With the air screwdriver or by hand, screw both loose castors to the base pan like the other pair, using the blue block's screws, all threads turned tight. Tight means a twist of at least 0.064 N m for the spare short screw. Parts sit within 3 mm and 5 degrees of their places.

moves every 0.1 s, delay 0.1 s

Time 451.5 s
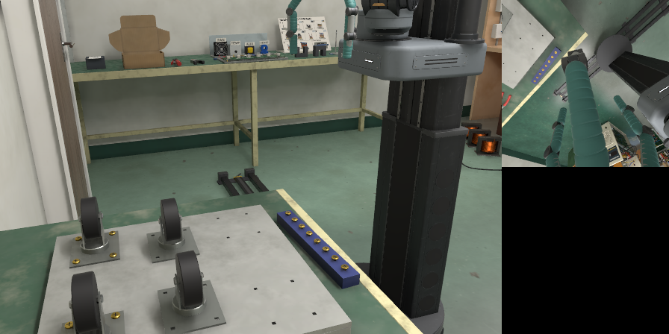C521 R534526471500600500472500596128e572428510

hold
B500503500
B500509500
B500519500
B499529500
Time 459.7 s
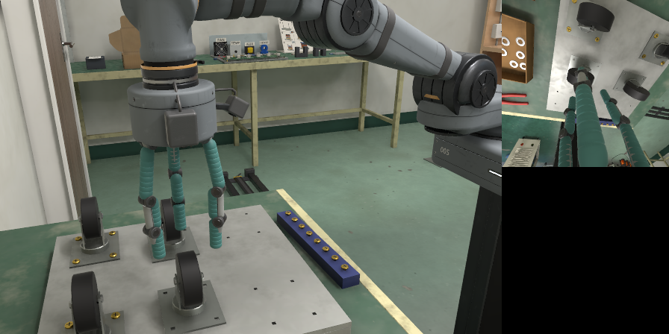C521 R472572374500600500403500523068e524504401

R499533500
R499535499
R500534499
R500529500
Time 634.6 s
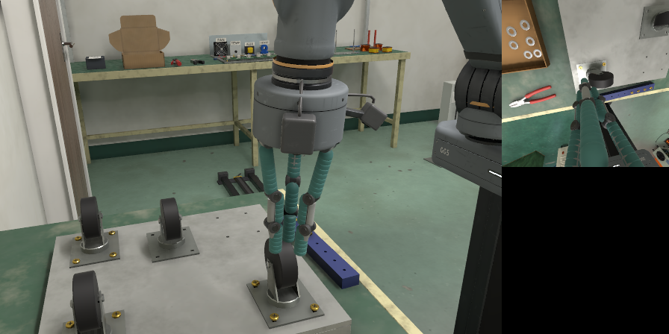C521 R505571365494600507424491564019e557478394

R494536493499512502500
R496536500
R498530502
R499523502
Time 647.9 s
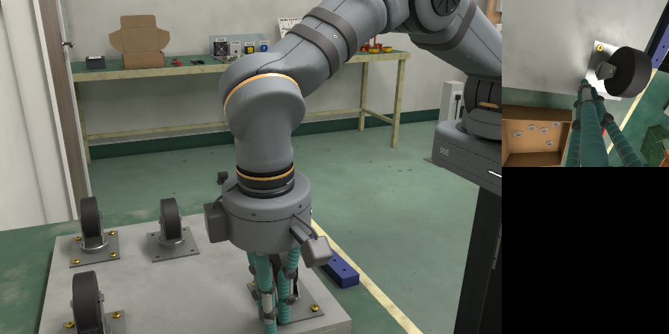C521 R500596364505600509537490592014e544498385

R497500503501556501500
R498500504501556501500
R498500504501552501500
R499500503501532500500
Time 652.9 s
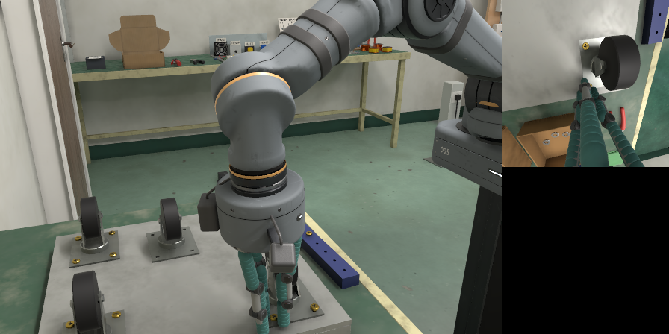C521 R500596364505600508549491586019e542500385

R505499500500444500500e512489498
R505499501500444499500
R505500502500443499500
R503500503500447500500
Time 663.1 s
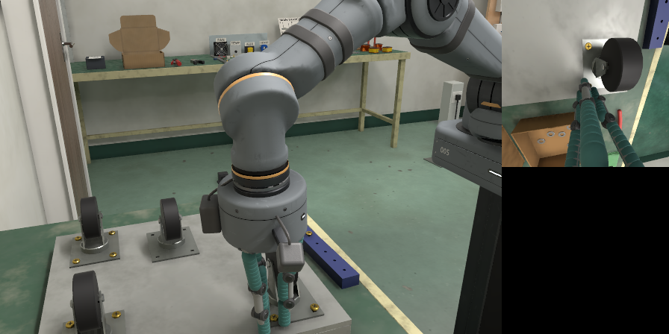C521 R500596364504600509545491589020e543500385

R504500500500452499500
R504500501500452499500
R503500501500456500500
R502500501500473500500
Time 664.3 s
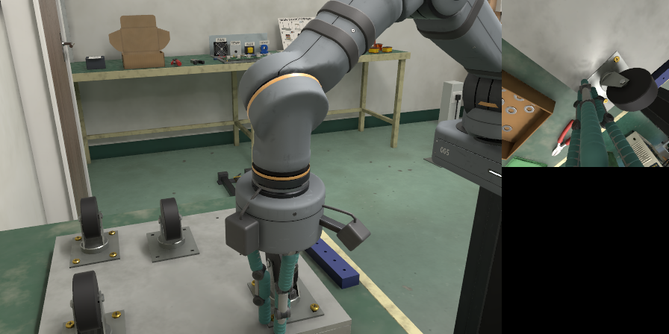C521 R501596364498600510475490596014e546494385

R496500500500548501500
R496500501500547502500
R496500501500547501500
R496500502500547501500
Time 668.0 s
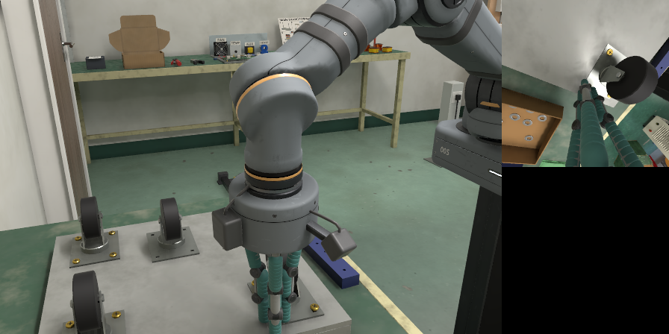C521 R501596364502600510511490599014e545497384

R496500503500554501500
R497500503500554501500e496509504
R498500504501554501500
R498500504501550501500
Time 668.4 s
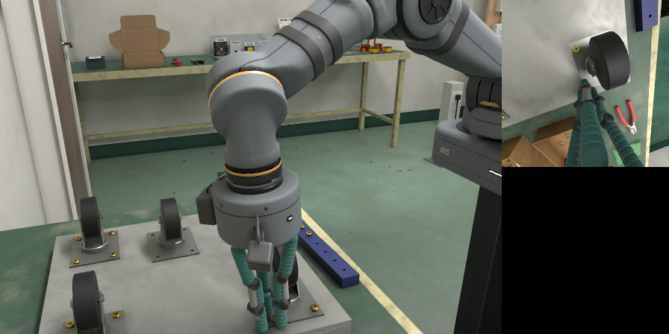C521 R499596365508600505580490559014e542501386

R499500503501531500500
R499500501501511500510
R500500500501502500505
hold
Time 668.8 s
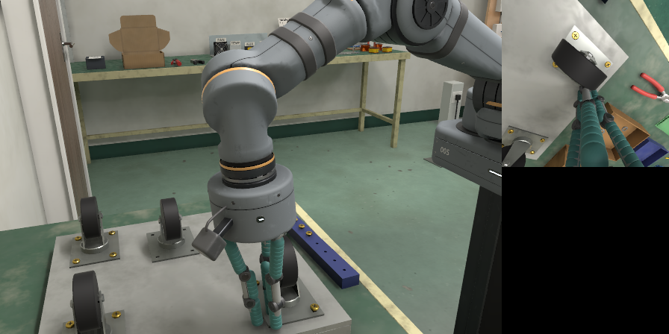C521 R499596366510600501598490515014e542502388

R500500500
hold
hold
R500500498500476500500
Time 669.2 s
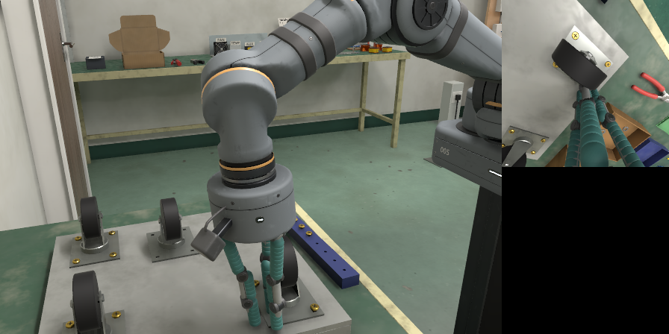C521 R499596366510600502598490515019e542502388

R501500496499452500500
R502500495499443500500
R503500496500443500500
R504500497500443500500
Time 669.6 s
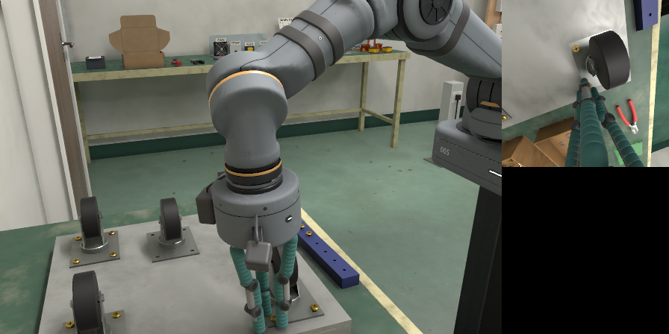C521 R499596364506600507567491574019e542501386

R505500499500444500500
R505500500500444500500e512489498
R505500501500443499500
R505500502500443499500
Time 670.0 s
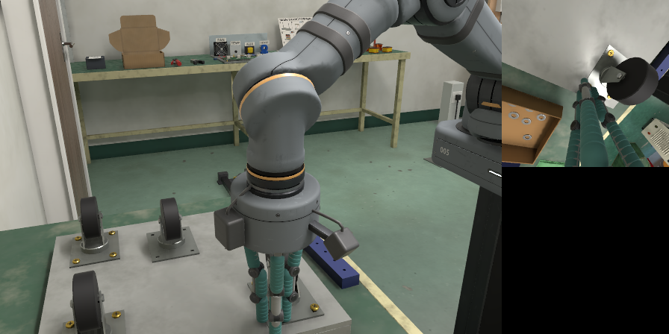C521 R501596364498600509488491599019e546496384

R503500503500448500500
R502500502500468500500
R500500500500490500481
hold
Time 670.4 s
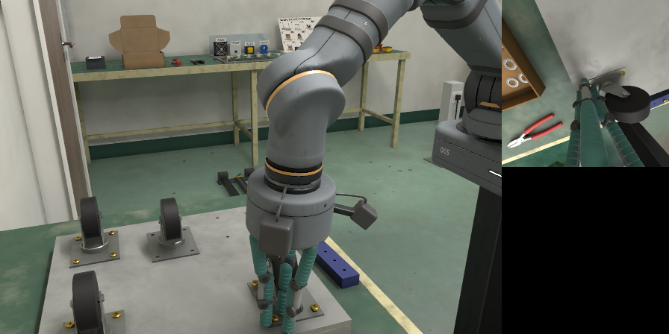C521 R502596365493600507433490574019e549491386

R500500500500503499500
hold
R500500500500506500500
R499500499500525500500
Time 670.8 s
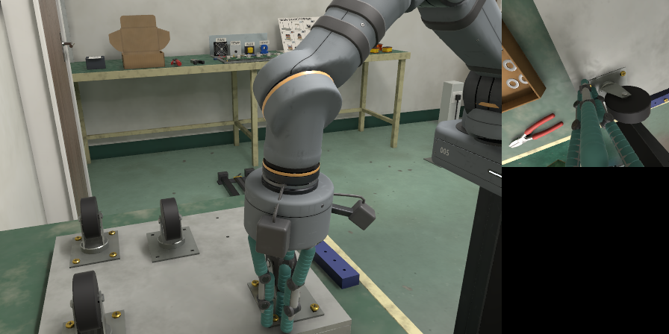C521 R502596364494600507435491576015e549491386

R497500498500545500500
R496500499500554500500
R496500499500556501500
R496500500500556501500
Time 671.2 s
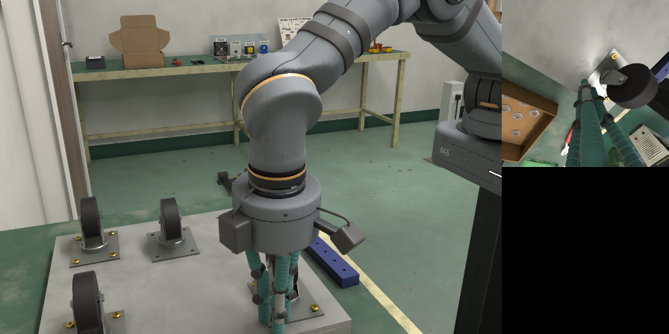C521 R501596364501600510496490599014e546495385

R496500501500556501500
R496500502500556501500
R496500503500556501500e498509505
R497500504501555501500
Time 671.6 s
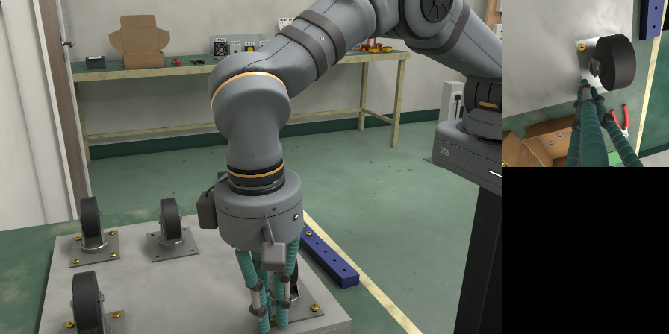C521 R499596365508600506572490569015e542500386

R498500504501552501500
R499500503501533501500
R499500501501511500510
R499500500501501500505
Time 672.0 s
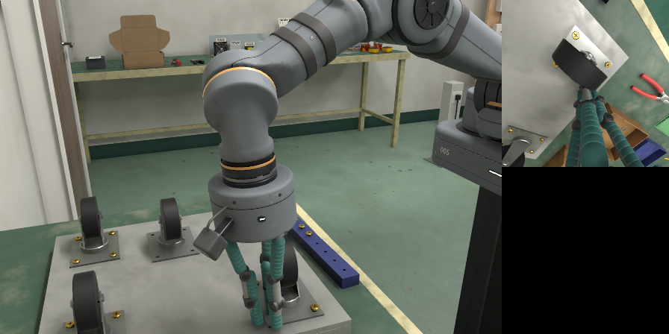C521 R499596366509600501598491516014e542502388

hold
R501500501500500500500
hold
R500500500
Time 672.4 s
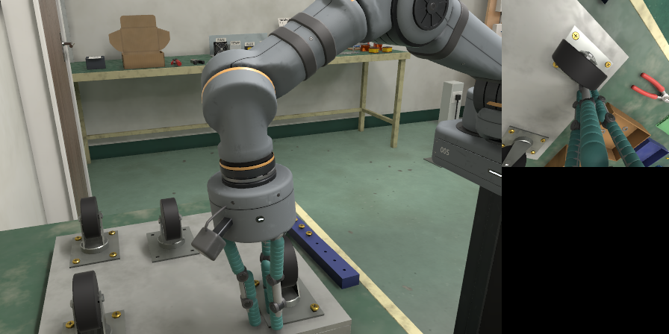C521 R499596366509600501598490515019e542502388

hold
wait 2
R500500498500476500500
R501500496500452500500
R502500495500444500500
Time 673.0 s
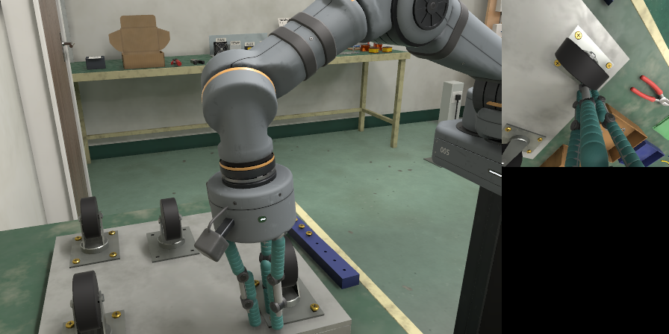C521 R499596366509600503595490529019e542502387

R503500496500444500500
R504500497500443500500
R504500498499443500500
R505500500500443499500
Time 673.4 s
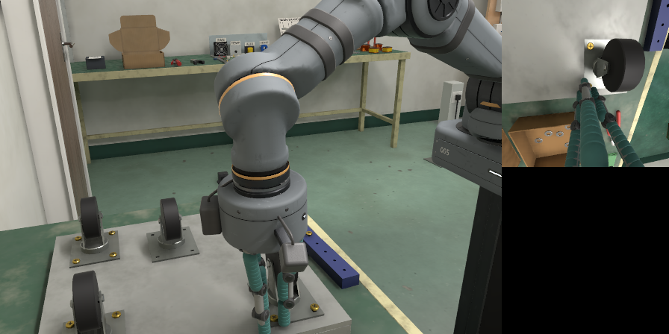C521 R500596364503600509540490591019e544499385

R505500501500444499500
R505500502500444500500
R504500503500448500500e510488504
R502500502500468499500
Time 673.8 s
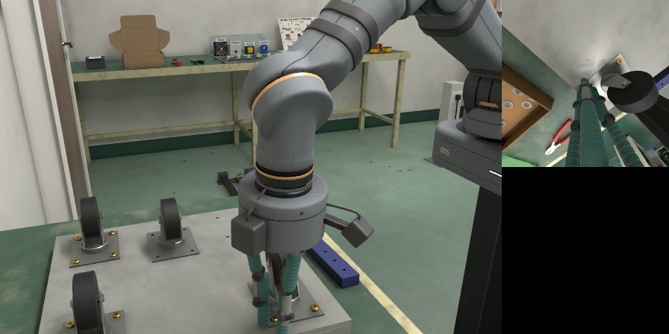C521 R502596364497600509467491594019e548492385

R500500501500490499481
hold
R500500500500502500500
R500500499500503500500
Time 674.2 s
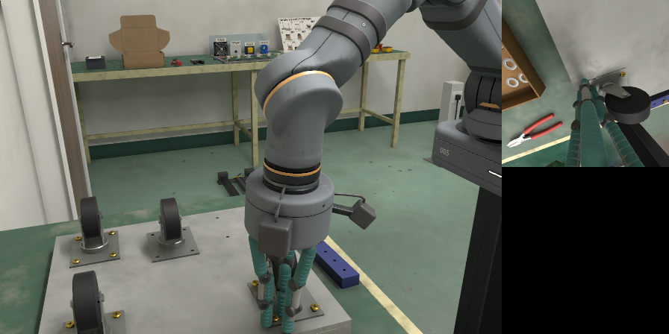C521 R502596365494600507433491574016e549491386

R500500499500506500500
R499500499500525500500
R497500498500545500500
R496500498500554500500
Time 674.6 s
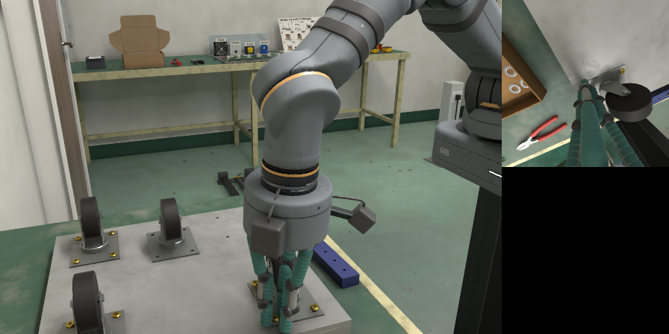C521 R502596364495600508447490585014e548492385

R496500498500556501500
R496500498500556501500
R495500498499556501500
R495500500499557502500
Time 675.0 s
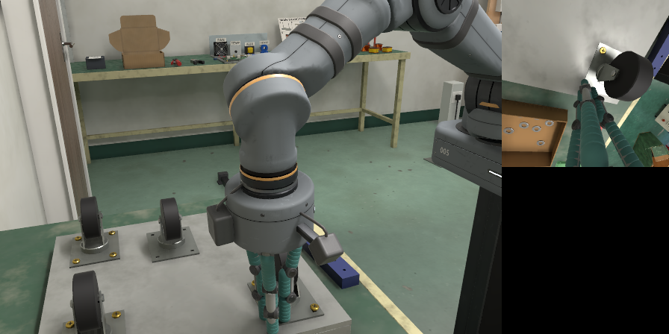C521 R501596364504599510527489596015e544498385

R496500503500556501500
R497500503501556501500
R498500504501552501500e501506504
R499500502500533500500
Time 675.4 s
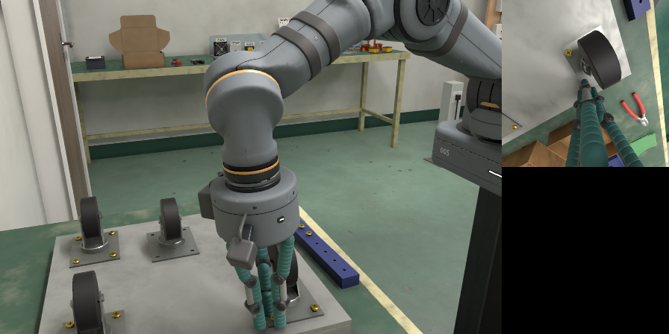C521 R499596365509600504590491543015e542501387

R499500501501512500510
R499500500500502500505
hold
hold
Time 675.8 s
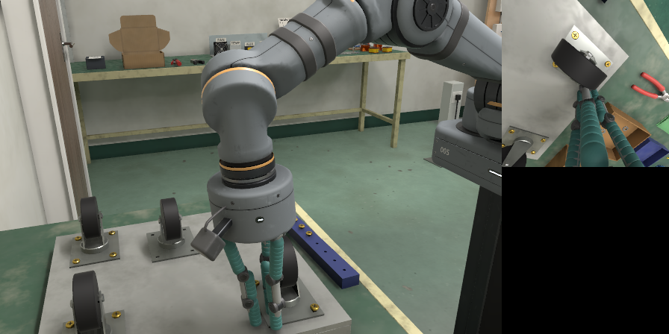C521 R498596366509600501598491515020e542502388

hold
hold
R501500498500478500500
R501500496500457500500
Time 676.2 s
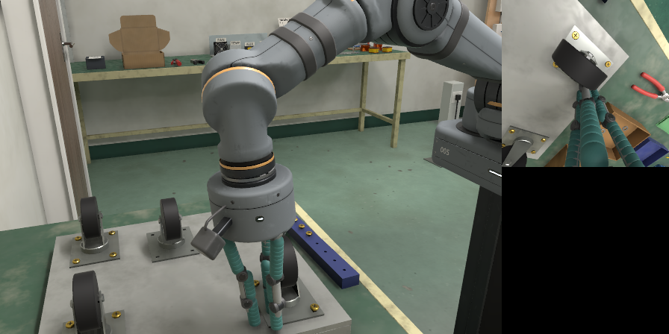C521 R498596366509600501598491515020e542502388

R501501496500450500500
R502500497500450500500
R503500498500450500500
R504500498500450500500
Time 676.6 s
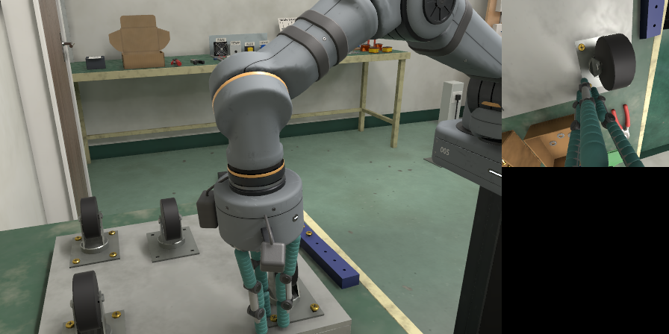C521 R499596364505600508558491581020e542501385

R504500499500450500500
R504500500500450500500
R505500501500450500500
R504500502500453500500
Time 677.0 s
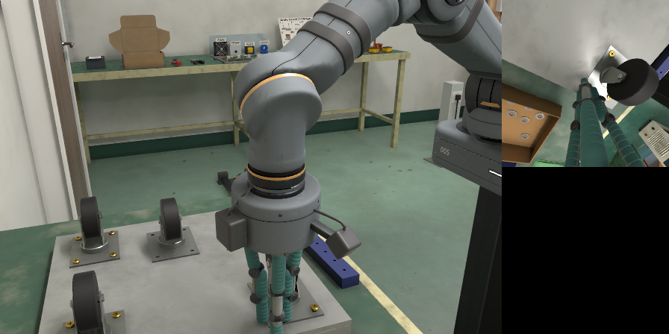C521 R501596364498600509486490599020e546496384

R502500502500471499500
R500500501500491499480
R500501499500501500500
R500500499
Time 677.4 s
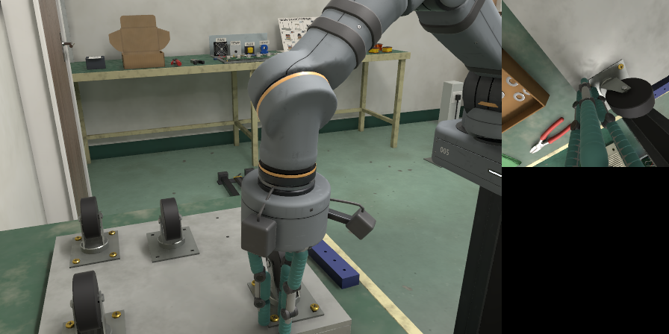C521 R502596364495600508453490587019e548492385

R500500500500502500500
R500500500500506499500
R498500499500523500500
R497500499500540500500
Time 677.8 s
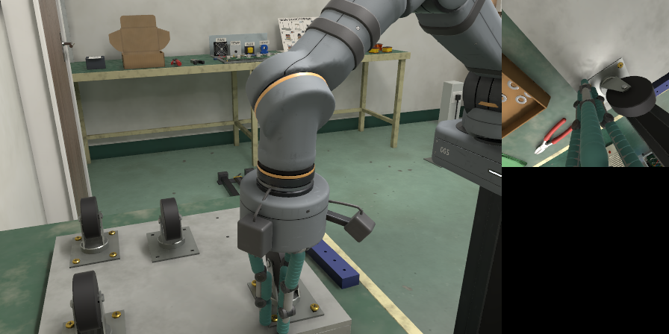C521 R502596364497600509461490591015e547493385

R496500499500548500500e495515498
R496500500500550501500
R496500501500550502500
R496500501500549501500
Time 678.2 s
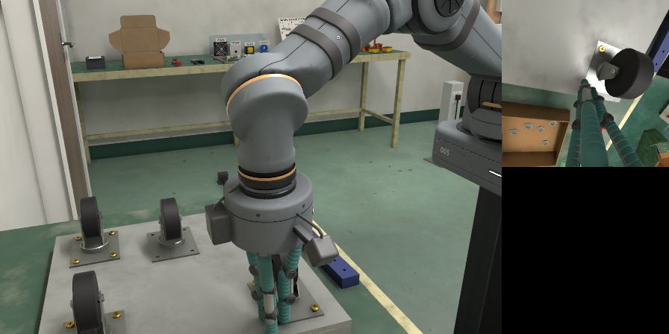C521 R500596364504599509531490595014e544499384

R496500502500549501500
R497500503500550501500
R496500502501549501500
R496500502501546500500
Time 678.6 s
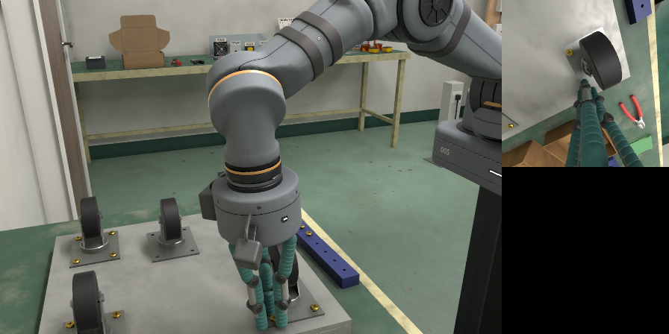C521 R499596365509600504587490548014e542501386

R497500502500529501500
hold
R497500500500502501500
hold
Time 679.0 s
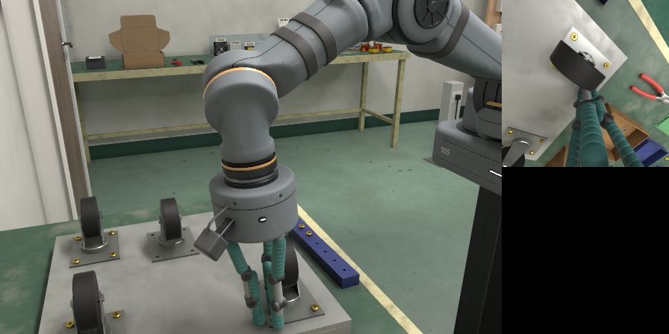C521 R499596366510599501598490516014e542502388

hold
R497500500500499501500
hold
hold
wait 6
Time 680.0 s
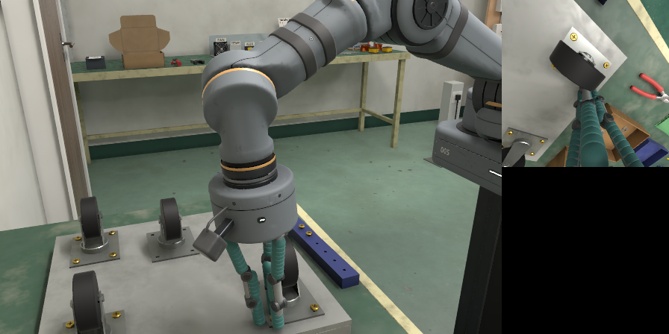C521 R499596366510599502598490515014e542502388

hold
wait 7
R497500498500483501510
R497500497499466501505
R499500496499456501500
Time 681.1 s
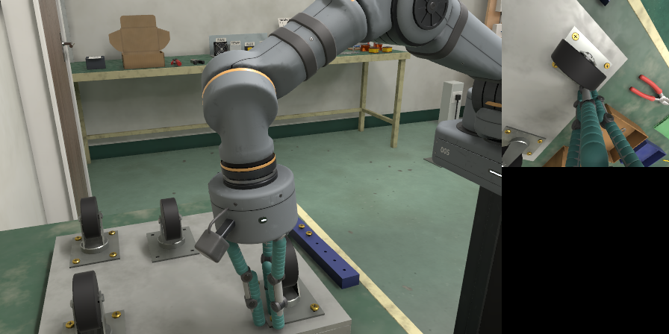C521 R499596366510599503596490524017e541502387

R502501496500452500500
R504500497500451500500
R504500498500452500500
R504500499500452500500e508492496
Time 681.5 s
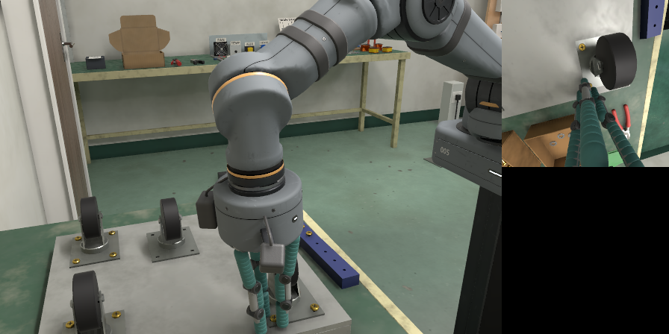C521 R499596364505600508558490581019e543500385

R505500499500451500500e511491497
R505500500500451499500
R504500501500451499500
R503500503500451500500
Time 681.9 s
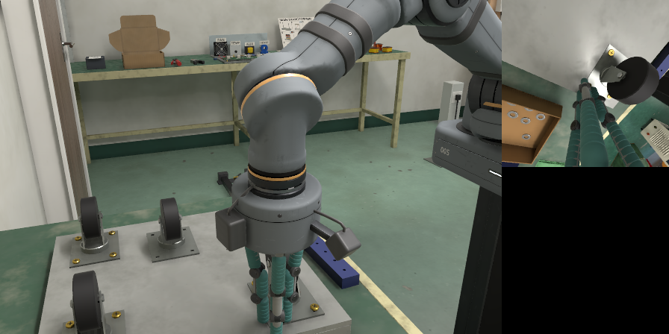C521 R501596364499600510488490599019e547496384

R502500503500455500500
R501500502500473499500
R500501501500492499481
hold
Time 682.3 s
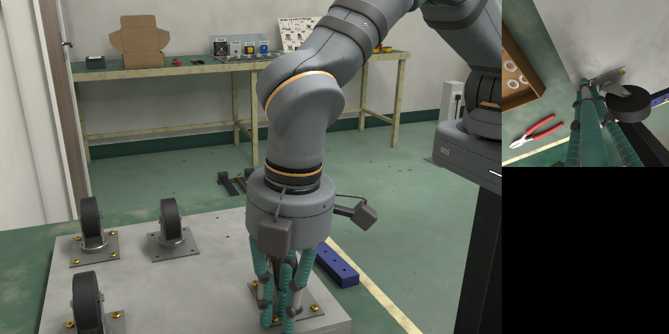C521 R502596365493600507434490574019e549491386

R501500499500502500500
R501500499500503500500
R500500499500507500500
R499500498500525500500
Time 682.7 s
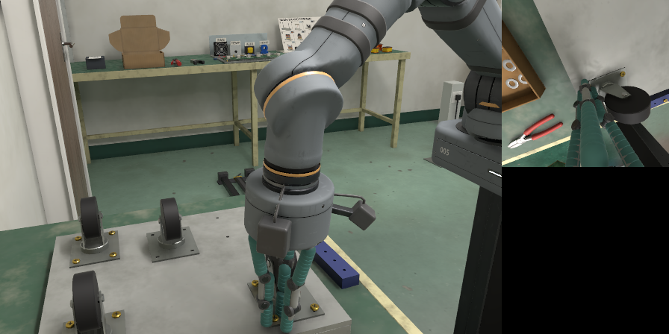C521 R502596365493600507435490575015e549491386

R498500498500545500500
R496500498499554500500
R496500499499556501500
R496500500500556501500
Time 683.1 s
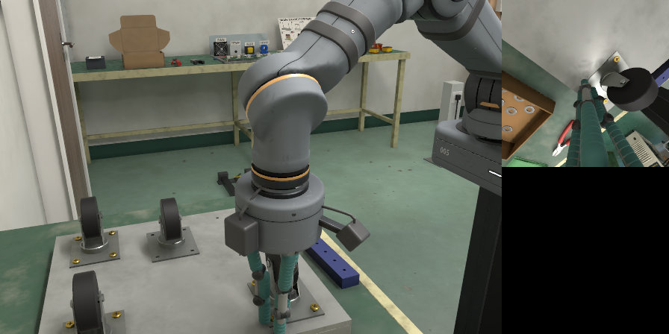C521 R501596364499600510485490598014e546495384

R496500501500556501500
R496500502500556501500e495512503
R496500503500556501500
R497500503501556501500
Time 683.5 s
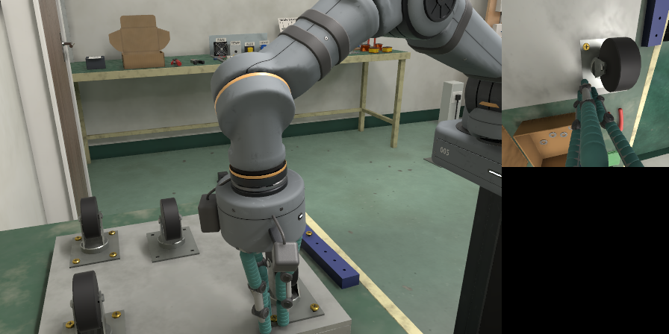C521 R500596364507600507564490576015e542501385

R498500504501552500500
R498500502500532500500
R499500501500511500510
R499500500500502500505
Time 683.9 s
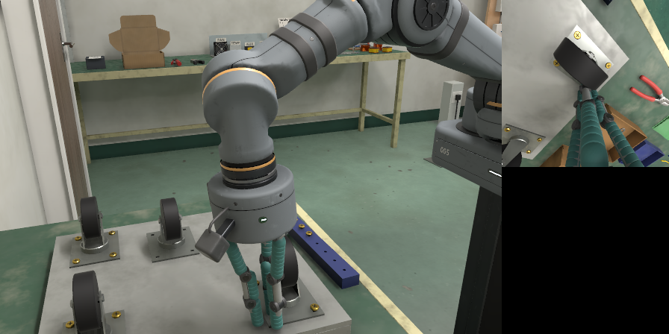C521 R499596366510600501598490518015e542502388

hold
hold
hold
hold
R500500498500477500500
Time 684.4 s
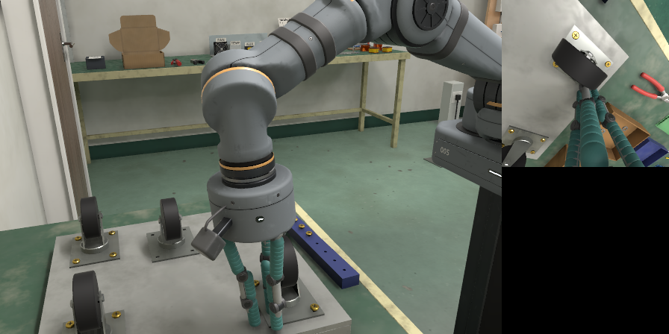C521 R499596366509600501598490516020e542502388

R501500497500454500500
R502501496500446500500
R503500497500445500500
R505500498500445500500
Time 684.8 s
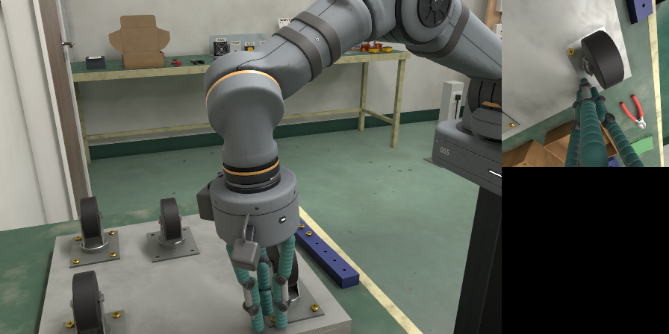C521 R499596365507600506576491564020e542501386

R504500498500449500500
R503500499500469499500
R501500500500490499480
R499500501500501500500
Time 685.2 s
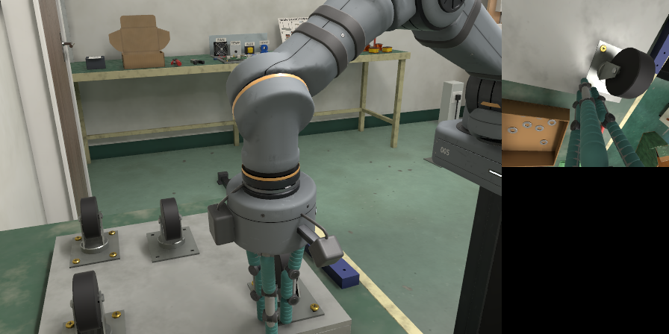C521 R501596364501600510517490598020e545497384

R500500500500503500500
hold
R499500500499506500500
R498500500499524500500
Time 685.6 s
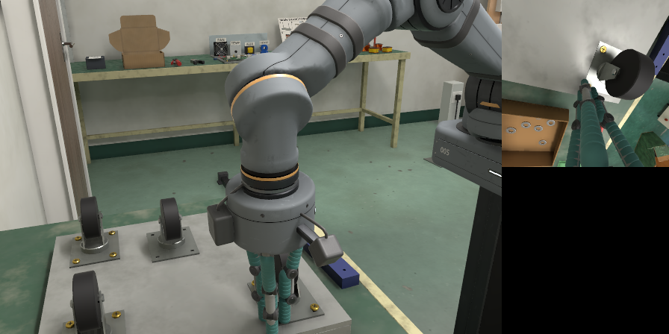C521 R501596364502600510519490598015e545497384

R497500501500542500500
R496500502500550500500e495511503
R497500503501552501500
R497500503501552501500
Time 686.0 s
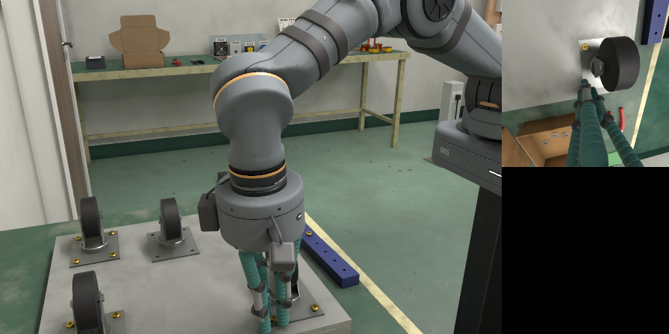C521 R499596364507600507566490575014e542501386

R498500503501548500500
R498500502500530500500
R499500501500511500510
R499500500500502500505
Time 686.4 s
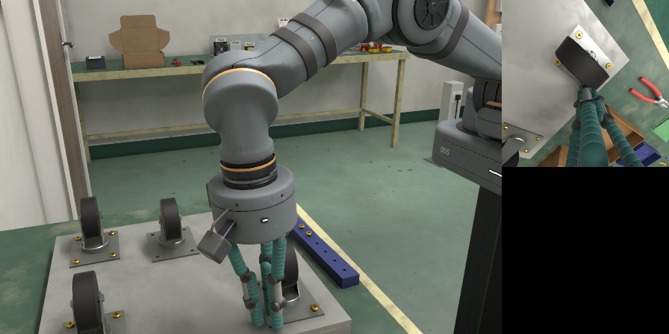C521 R499596366509600502597490522014e542502388

hold
hold
hold
hold
